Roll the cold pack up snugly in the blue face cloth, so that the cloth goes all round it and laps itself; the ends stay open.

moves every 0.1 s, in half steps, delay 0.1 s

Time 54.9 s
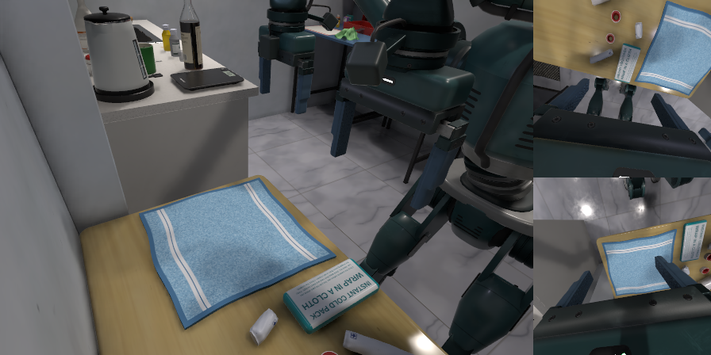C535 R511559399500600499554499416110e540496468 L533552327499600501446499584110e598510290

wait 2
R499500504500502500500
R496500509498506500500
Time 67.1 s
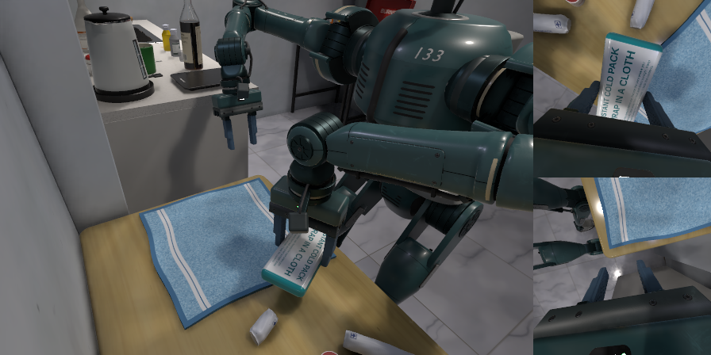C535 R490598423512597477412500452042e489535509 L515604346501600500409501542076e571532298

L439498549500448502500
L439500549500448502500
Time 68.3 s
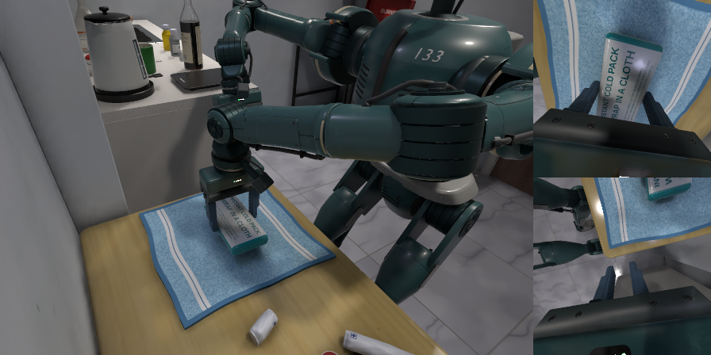C535 R490598423512597477412500452026e489535509 L487611369500600500412500453076e544537323

hold
L500510498500500500500
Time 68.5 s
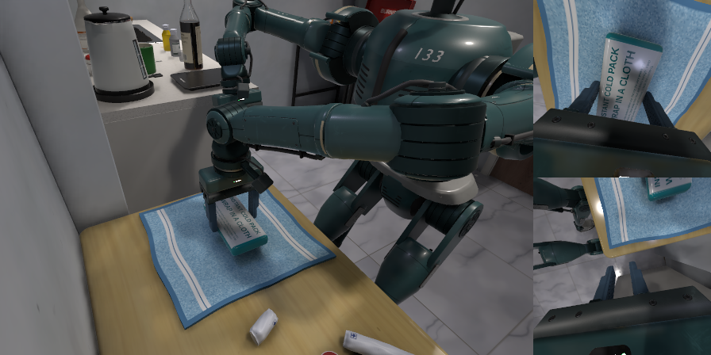C535 R490598423512597477412500452026e489535509 L486611369500600500412500453076e544537323

L499522496500498500500
L500526498
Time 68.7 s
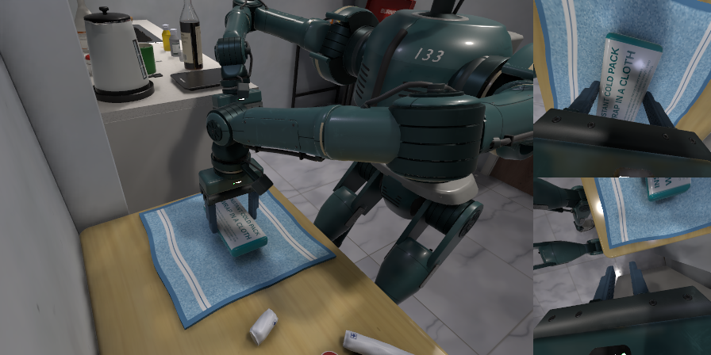C535 R490598423512597477412500452026e489535509 L486612369500600500412500452076e544538323

L500522500500500500518
L500512500
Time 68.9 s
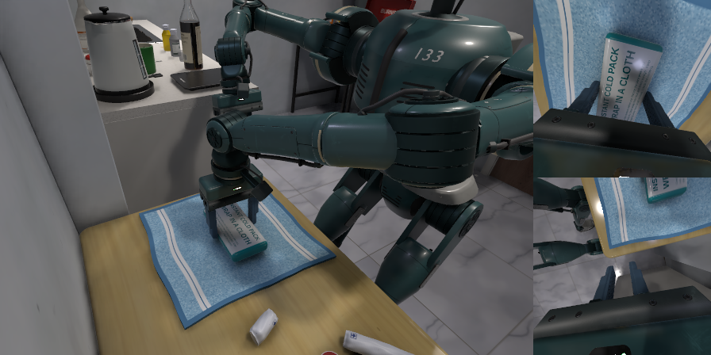C535 R490598423512597477412500452026e489535509 L486615369500600500412500452076e543539324

hold
hold
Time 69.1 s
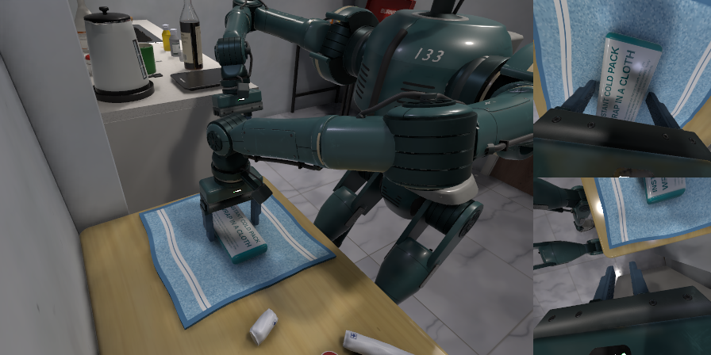C535 R490598423512597477412500452026e490535509 L486616369500600500412500452093e543540324

hold
hold
R506506491 L502474500
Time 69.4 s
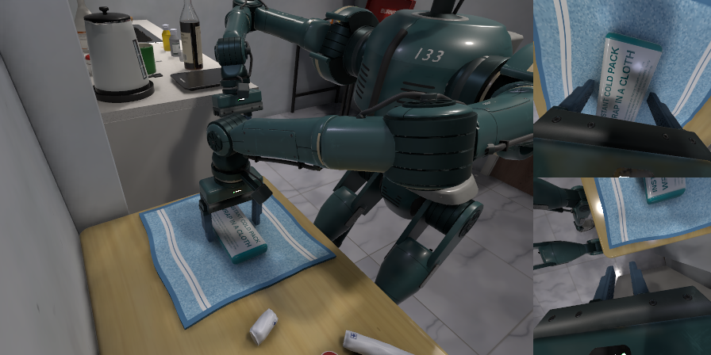C535 R490598423512597477412500452026e489535509 L486616369500600500412500452094e543540324

R514510479 L508452498500500500460
R520514469 L531452494505500503460
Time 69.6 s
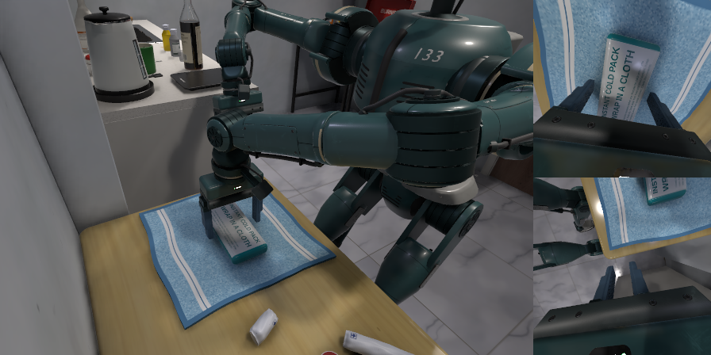C535 R492599421512597477412500452026e488534507 L487611368500600500412500452089e544537323

R523516463 L559466488511500506460
R524520458 L578482484514500507460
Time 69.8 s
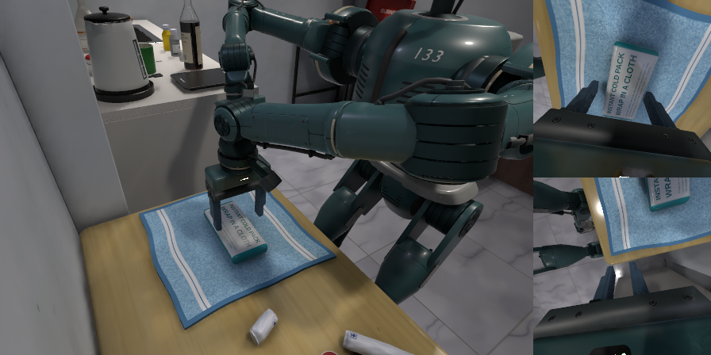C535 R494601417513597477412500452026e485534503 L493607367497600504412499452071e549535316

R526522458 L587496484513498505460
R524528460 L591502483515498505464
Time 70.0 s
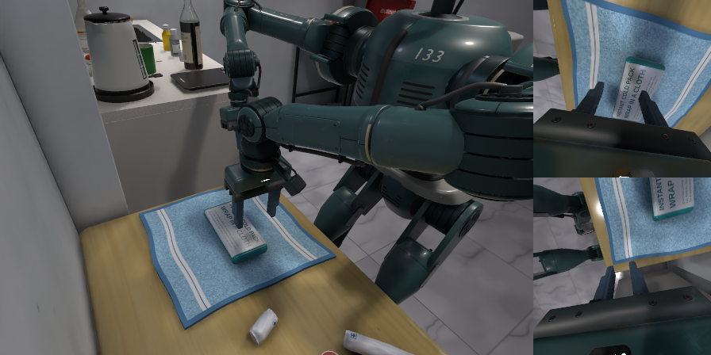C535 R497603412513597478412500452026e482534497 L502606365494599508412499452053e556534308

R521530465e479498449 L591504483516500507500
R515532474 L585512485514500507500
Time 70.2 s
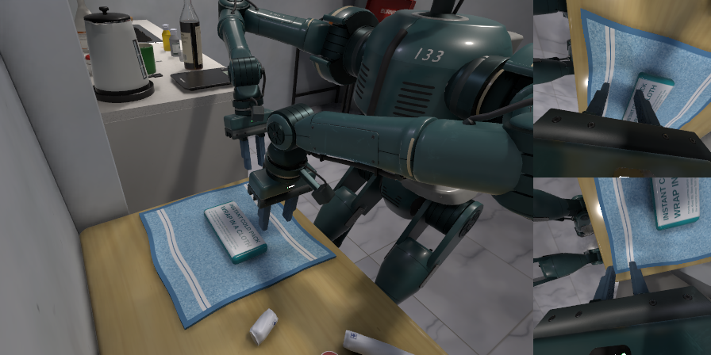C535 R499606409513597478412500452026e481534494 L509607364492599513413500451040e561534305

R511532483 L575522487513500505500
R506528491 L559528490511500504500
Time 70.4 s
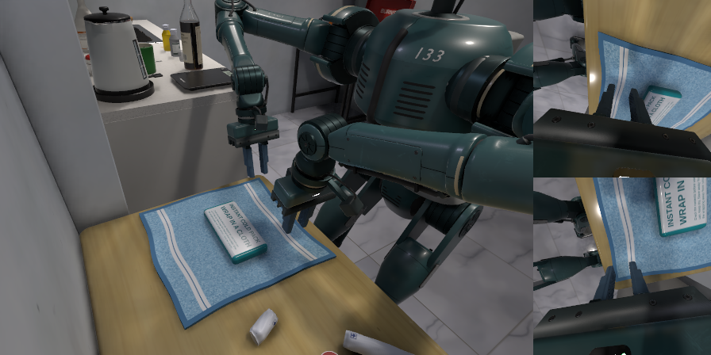C535 R501610406513597478412500452026e478534488 L520609362489598519413499451026e574537296

R503522495 L540528494509500502500
R500512500 L520518498
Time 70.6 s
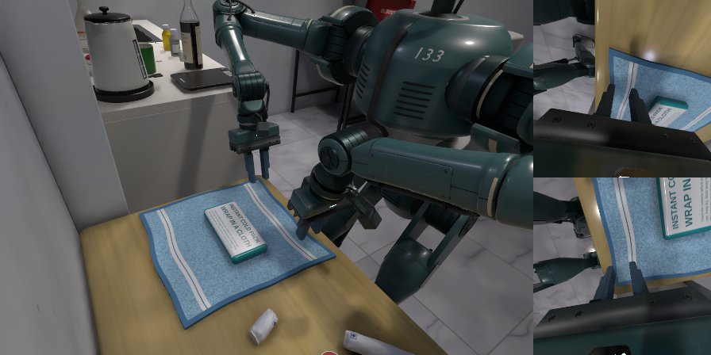C535 R501612405513597478412500452026e478535488 L524611361488597521413500451026e577538294

L506508499
L500502500500500500500
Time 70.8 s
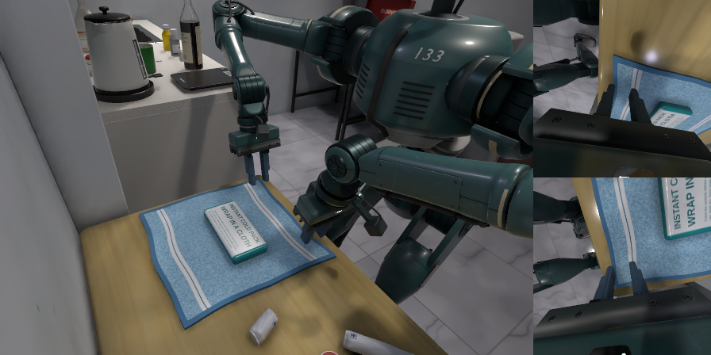C535 R501613406513597477412500452026e478536487 L526613361488597523413500451026e579540293

R500500500
R500502500
R502510500 L498508498
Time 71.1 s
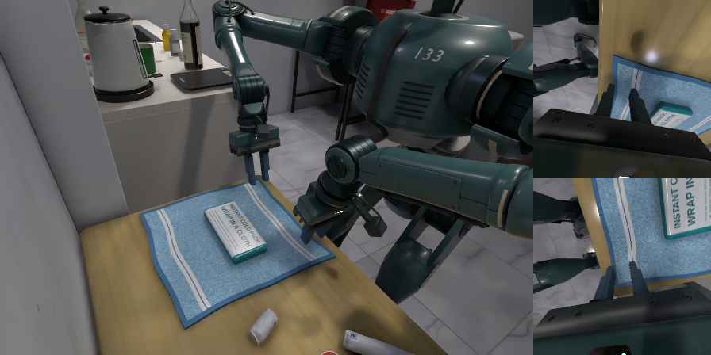C535 R501613406513597477412500452026e478536487 L526613361487597523413500451026e579540293

R502520500 L496518499
R502520500 L498520500
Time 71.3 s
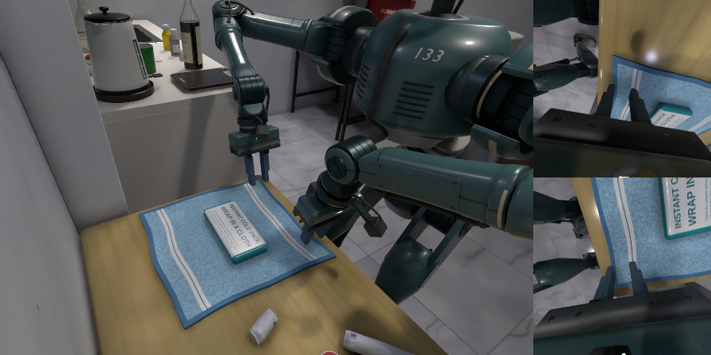C535 R501615406513597477412500452026e478537487 L525614361487597523413500451026e579541293

R502516498 L498516500
R502510498 L498510500
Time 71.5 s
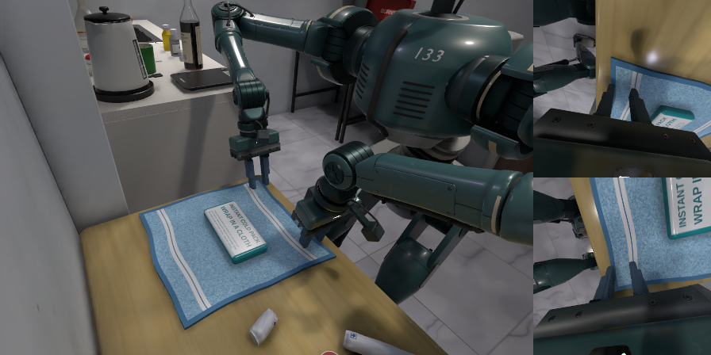C535 R501617405513597477412500452026e477538486 L525616361488597523413500451026e578542293

R500508498 L498508502
R500506500 L500506502
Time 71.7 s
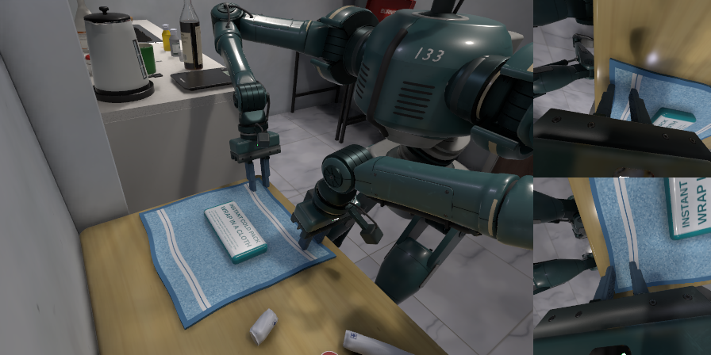C535 R501618405513597477412500452026e477538486 L525617361488597523413500451026e578542293

R502504500 L500504500
R502504500 L500504500
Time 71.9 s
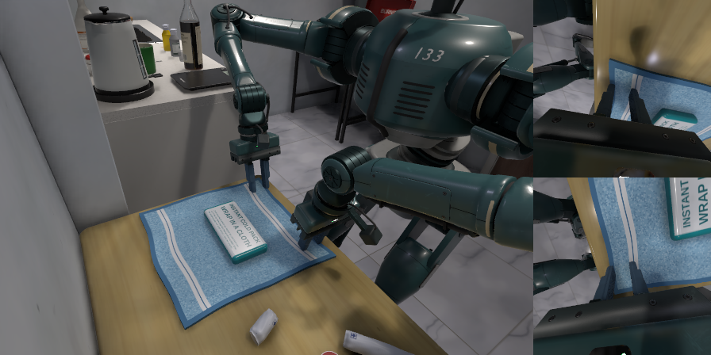C535 R501618405513597477412500452026e477538486 L525618361488597523413500451026e578543293

R502506500 L498506502
R502506500
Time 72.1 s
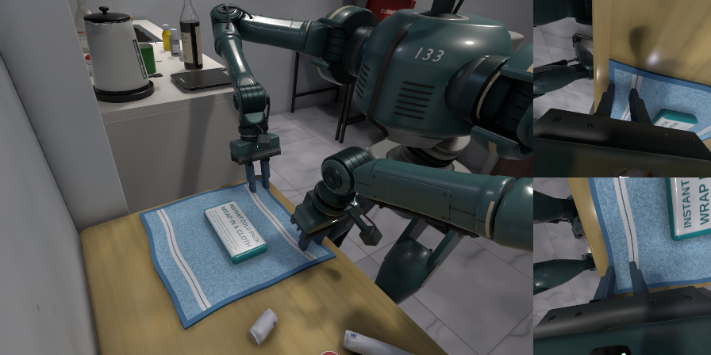C535 R501619405513597477412500452026e477539485 L525618361487597523413500451026e578543293

R500506498500500500490 L500504500500502500490
R495506497500500500490 L495504497500502500490
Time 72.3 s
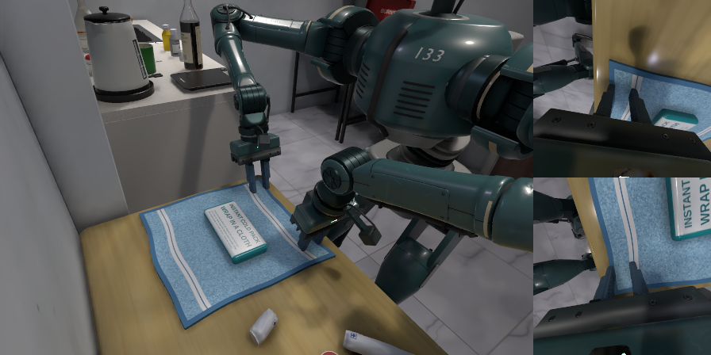C535 R502619405512597477412500452026e477539485 L525618361487597523413500451025e578543293

R493506495500500500490 L491506496500500500490
R491506496500500500492 L489506494500500500492
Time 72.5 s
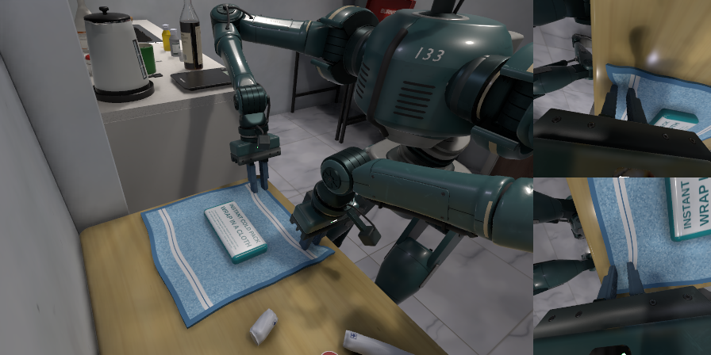C535 R501619405512597477412500452013e477539485 L524618361487597523412500452012e577543294

R489506494500500500494 L491506494500500500495
R491506496
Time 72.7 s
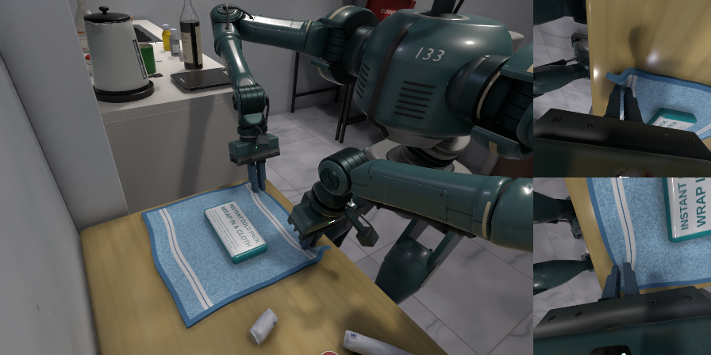C535 R500619404512597477412500452005e477539485 L523618360487596523412500452004e577543294

R493506497 L495506495
hold
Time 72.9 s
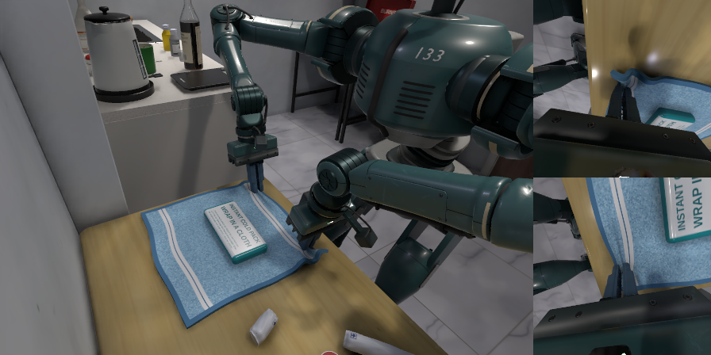C535 R500619404513597477412500452005e477539484 L523618360487596523412500452004e577543294

hold
R496506501
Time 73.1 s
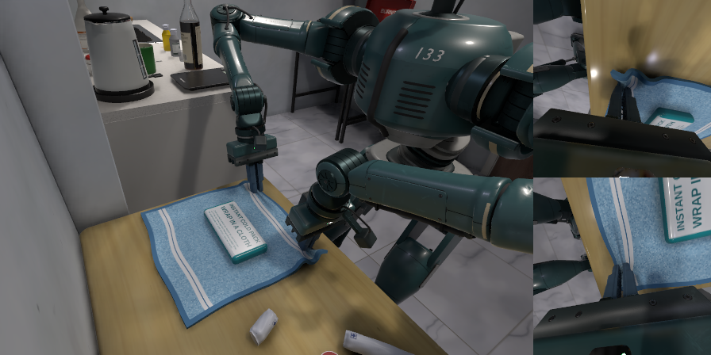C535 R500619404513597477412500452005e477539484 L522618360487596523412500452004e577543294

hold
R496502499502500500500 L498502498500500498500
R492484500504500497500 L495484495501500494500
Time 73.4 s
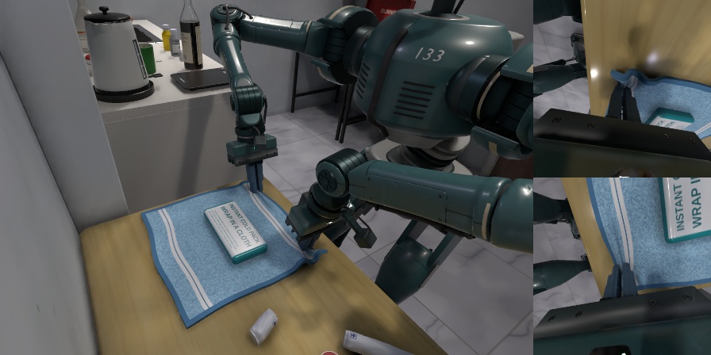C535 R500619404513597477412500452005e477539485 L522618360487596523412500452004e577543294

R489462496505500493500 L490462492502500491500
R484448491506500489500 L483448489506500489500
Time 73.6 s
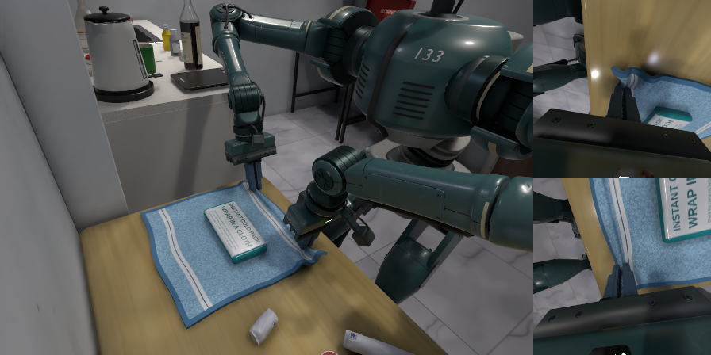C535 R498615403515597479413503452005e477537485 L521615359491597524412504452004e577541294

R475446487508500488500 L477446486508500488500
R465452481508500488500 L465454481506500489500
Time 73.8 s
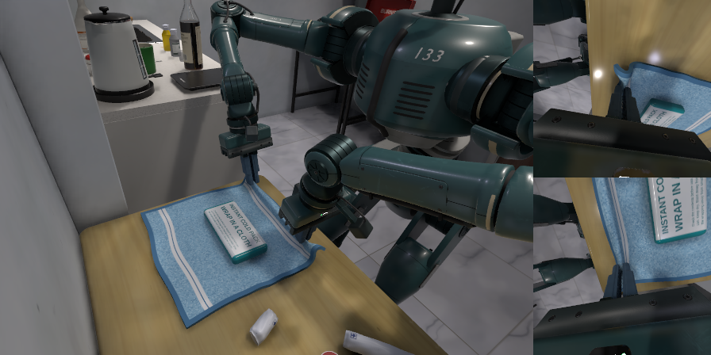C535 R496609402520596482413509452005e477535484 L519609358495596527413509452004e577539294

R460458476507500486500 L458460476505500487500
R456470474507500486500 L454470475505500487500
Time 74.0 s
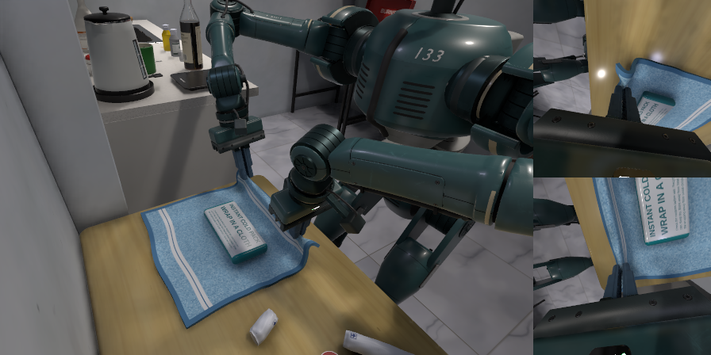C535 R493605400523596483413512452005e477534483 L516605356498596528413512452004e576539295

R450480474508500488500 L449480472507500486500
R447494472508500488495 L449494472507500486500
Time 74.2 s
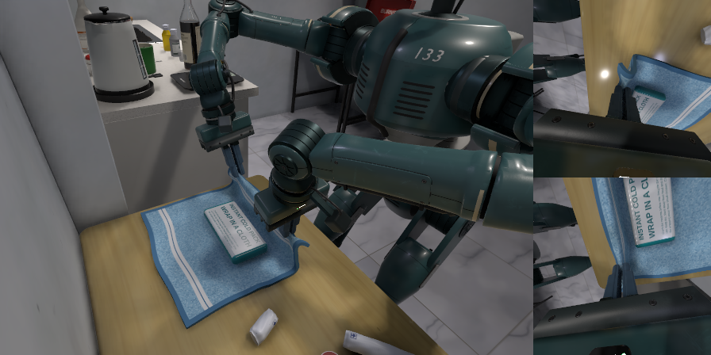C535 R486602396529595487414520452005e476534477 L509601353505595532414520453004e571539297

R447506472506500489500e492508453 L449506472506500489500
R452520473506502489500 L452522473506500489500
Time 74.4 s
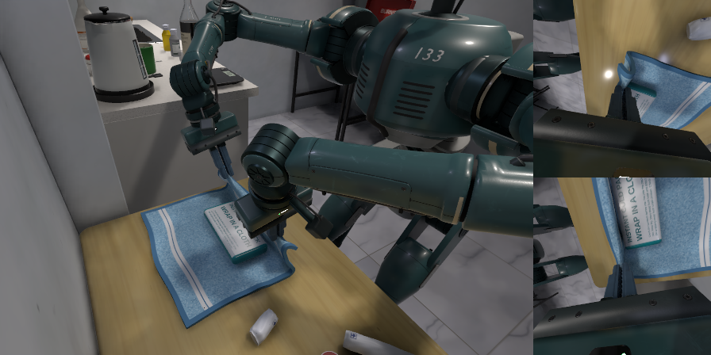C535 R480602393533594489415525453003e475535472 L504602350509594534415525454004e567540300

R459532478508502488500 L458534476506498489500
R472540485508500490500 L472540483504498489500
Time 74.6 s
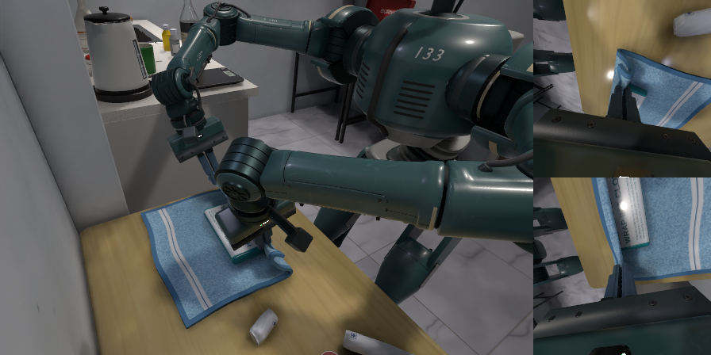C535 R476605391538592491416530454003e474538466 L499605347513592537417530454004e562543303

R484538491505500493500 L483538489504500491500
R493524497501500496500 L493524495
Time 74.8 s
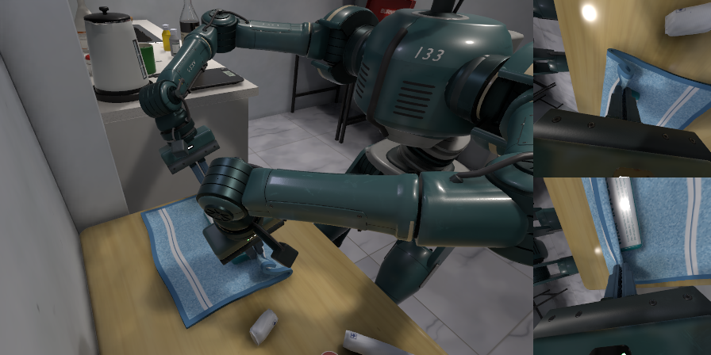C535 R474610390541591493417533455003e474541463 L497609346517591538418534454004e559546305

L500510498
R498500500
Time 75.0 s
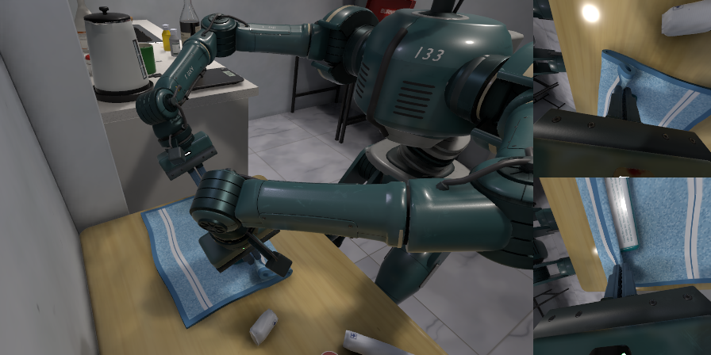C535 R474611389541591493418534454003e474542462 L497611346517591539418535455004e559547305

hold
R500500500502500500500
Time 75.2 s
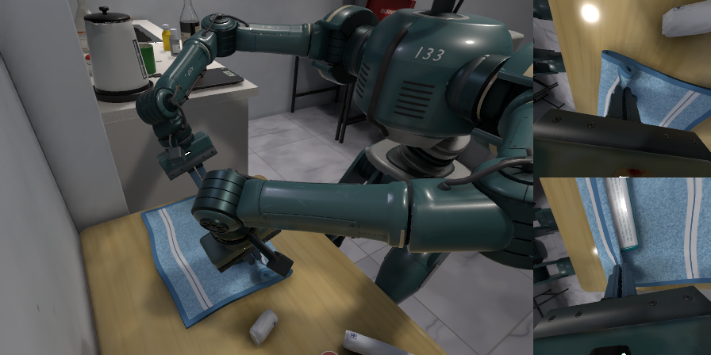C535 R473611389541591493418534454003e474542462 L497611346517591539418534455004e559547305

hold
R500500502500500500537 L500500500500500500536
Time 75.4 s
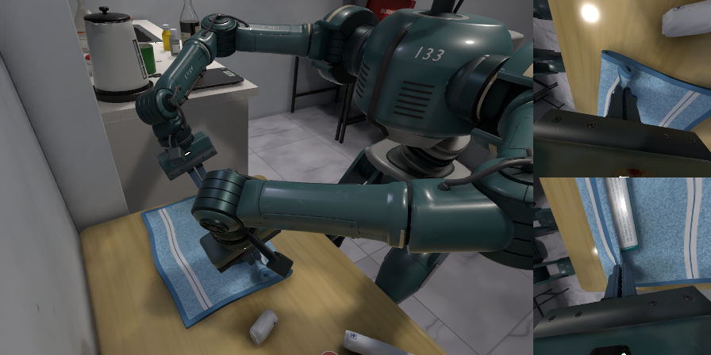C535 R474611389541591493418534455003e474542462 L497611346517591539418534455004e559547305

R500500502500500500500
R500500500
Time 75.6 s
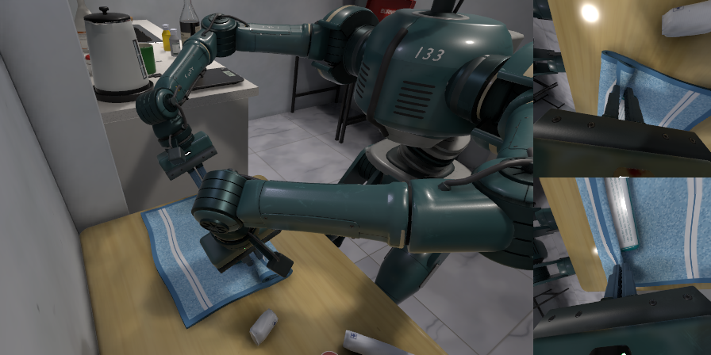C535 R474611390541591493418534455013e474541462 L497611346517591539418534455019e559547305

hold
hold
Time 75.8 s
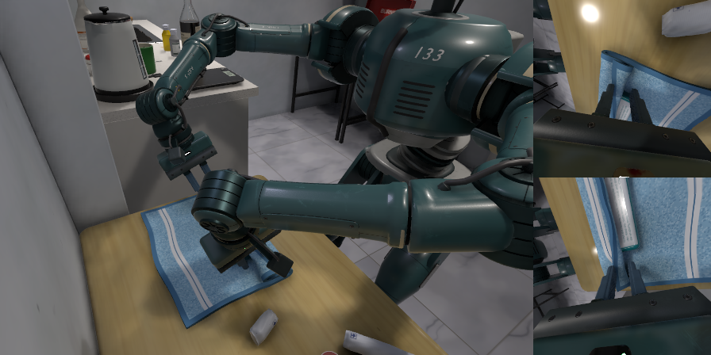C535 R474611390541591493418534455031e474541462 L497611346517591539418534455037e559547305

hold
R498500498500500502500 L496500499
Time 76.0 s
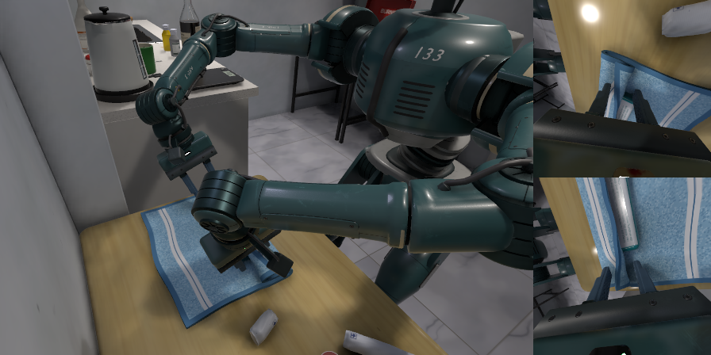C535 R474611390541591494418534455040e474541462 L497611346517591539418534455040e559547305

R486500491500500508500 L484498491495500507500
R474502481499498515500 L468500484493500514500
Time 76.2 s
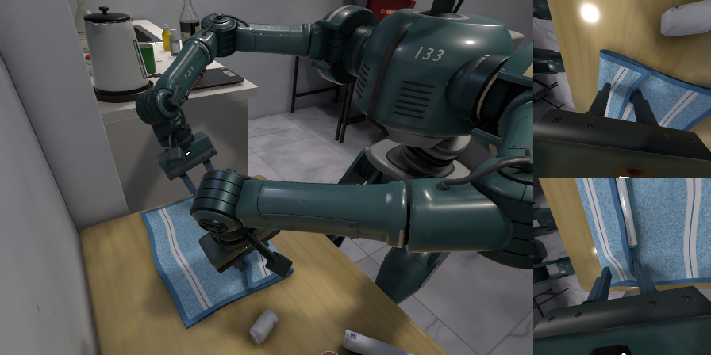C535 R473611389540591494417533455040e474541462 L496611345516591538418534454040e559547305

R457502472501498522500 L454502475490500518500
R446504466500498529486 L443504469488500523486
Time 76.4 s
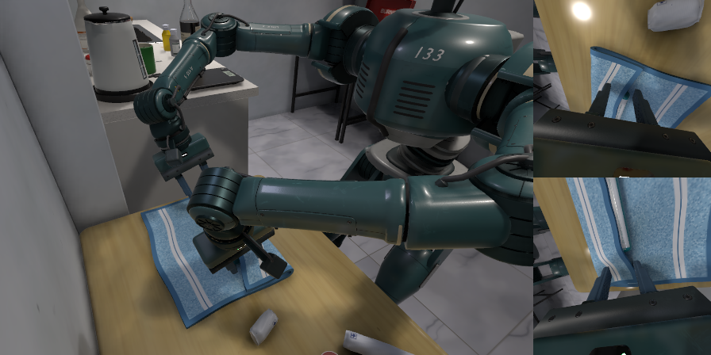C535 R470611387534594494416528454040e474541460 L492611343511593535416527453040e559546306

R439504463498496531500 L437506464487500525500
R437506464498496531500 L437506464485502526500
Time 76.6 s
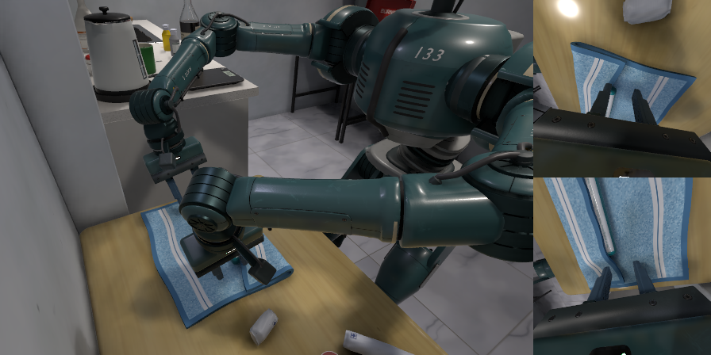C535 R462612382521598494413516453030e474539454 L484611339500596530413515452028e557546307

R438506466498498529500 L439508463486500521500
R440506467499498523500e508498458 L441508463491500516500
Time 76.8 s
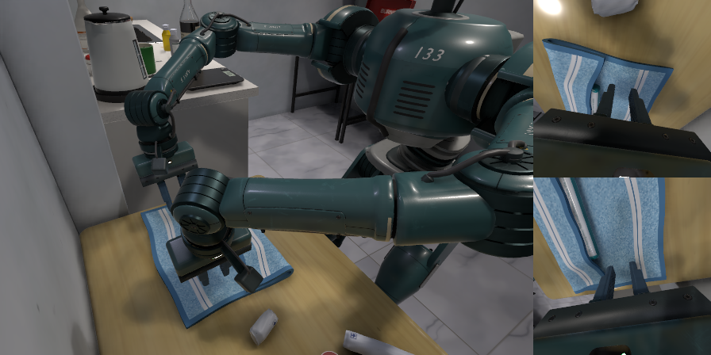C535 R457612379513599494413508452026e475539452 L479612336494596526412507452026e556546308

R447506470499500515500e509502455 L451508469496500511500
R460506474 L463506477e475506526
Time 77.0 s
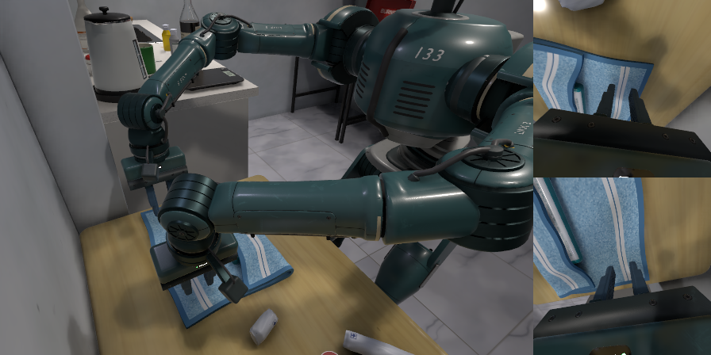C535 R449613375505600493412501452026e476539445 L472613331488597523412501452026e552548312

R479504486 L479502488e480496521
R493500495 L491498496498500500500e490494510
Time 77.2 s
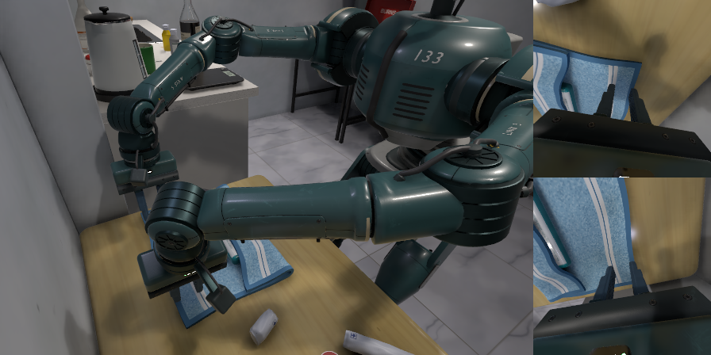C535 R446614373505600493412501452026e477540442 L469613330488597523412500452026e550548314

hold
hold
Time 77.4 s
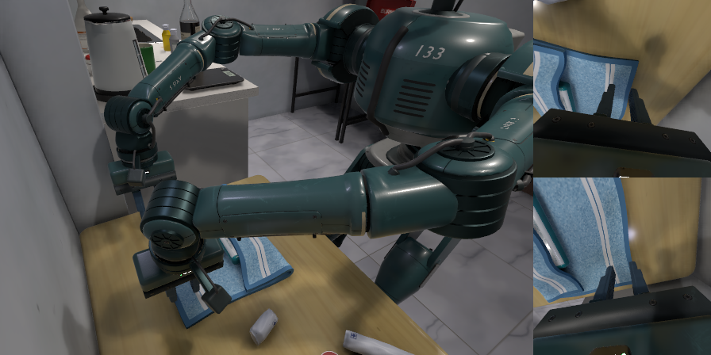C535 R446614373504600493412500452026e477540442 L469613330488597522412500452026e550548315

hold
hold
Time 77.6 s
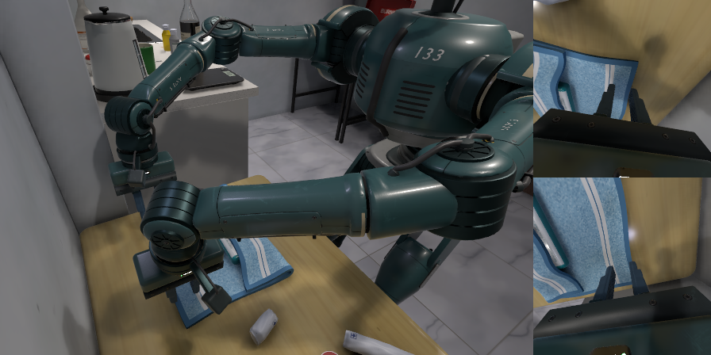C535 R446614373504600493412500452026e477540442 L469613330488597522412500452026e550548314

L502500500
hold
hold
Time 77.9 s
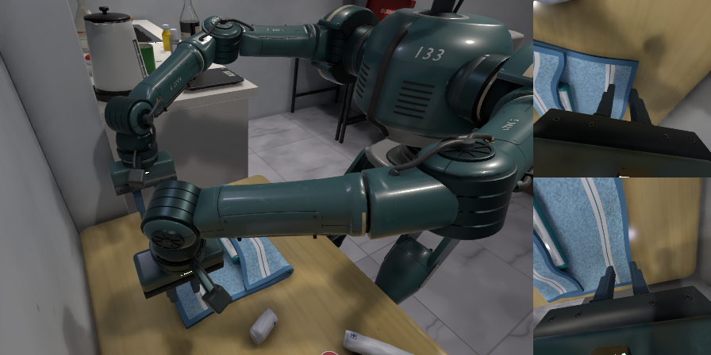C535 R446614373504600493412500452026e477540442 L469613330488597522412500452026e550548314

hold
R500506500 L502506502
R502518500 L503516504
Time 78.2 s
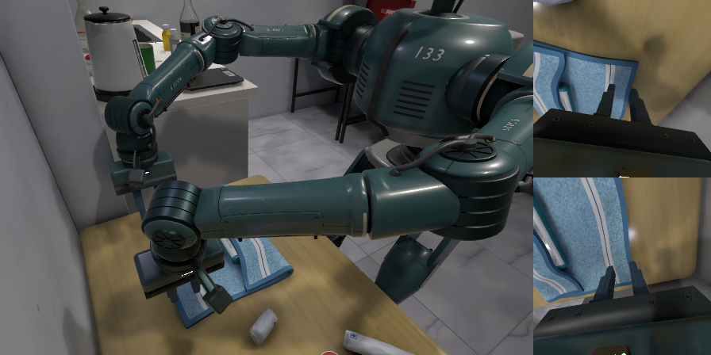C535 R446614373504600493412500452026e477540442 L469613330488597522412500452026e550548314

R502524500 L503522504502500500500
R502522502 L501520504
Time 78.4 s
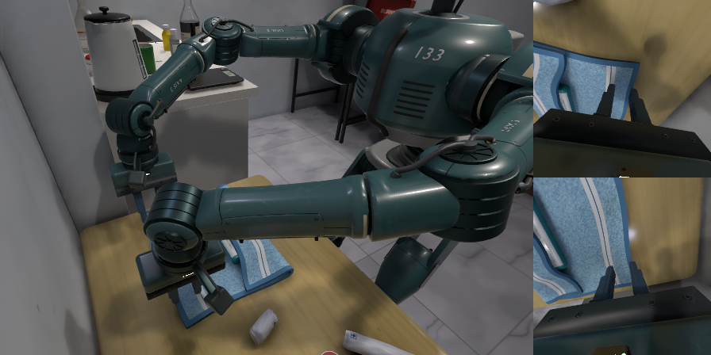C535 R446616373504600493412500452026e477542442 L469615330488597522412500452026e550549314

R500518502 L501516504
R500512500 L500512502
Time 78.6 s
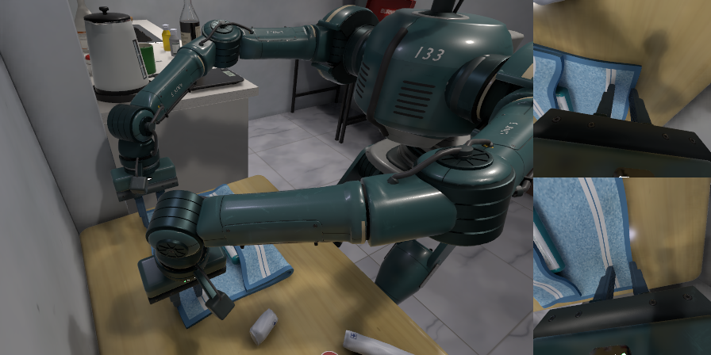C535 R447618373504600493412500452026e477543442 L469617330488597523412500452026e550550314

R500508498 L498508502
R502506498 L498508502
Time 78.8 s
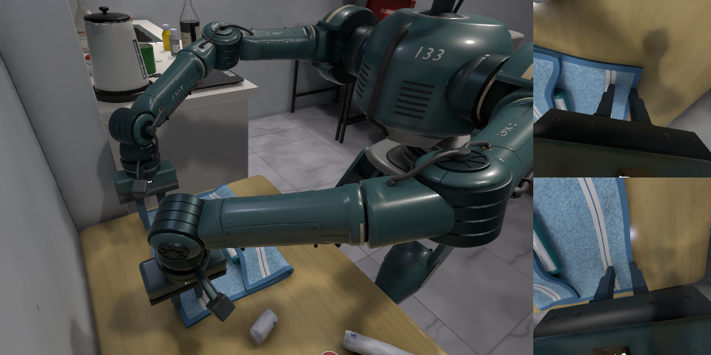C535 R447619373504600493412500452026e477543441 L469618330488597523412500452026e550550314

R500508500
R500510500 L500508502500500500500
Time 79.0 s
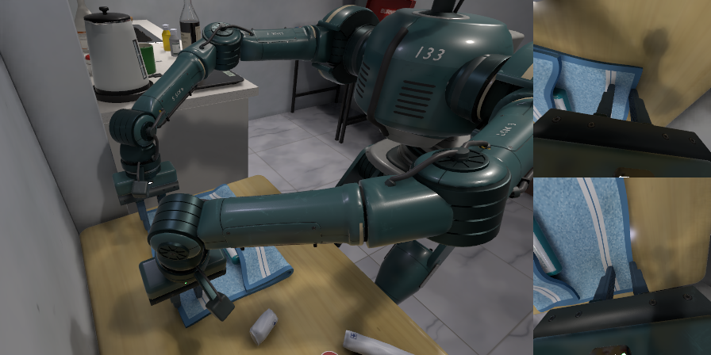C535 R447619373504600493412500452026e477544441 L469618330488597523412500452026e550550315

R502508502500500498490 L502508502500500500490
R507508503500500498490 L507508505500500500490
